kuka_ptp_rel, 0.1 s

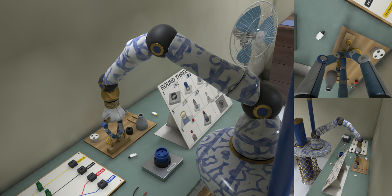R joints -23 53 -15 83 17 46 9, 588 124 74, 0 0 -100, 99 -12 0, 6, tips 0 -9 147, 10 6 147, -10 6 148. Torso joints 588. Base. Camera -148 714 795, 58 -63 -51, -76 -64 -8

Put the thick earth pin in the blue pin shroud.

PTP_REL {A1 -0.09, A2 -0.65, A3 -0.13, A4 0.08, A5 -0.16, A6 0.56, A7 0.11}
GRIP(0.0)
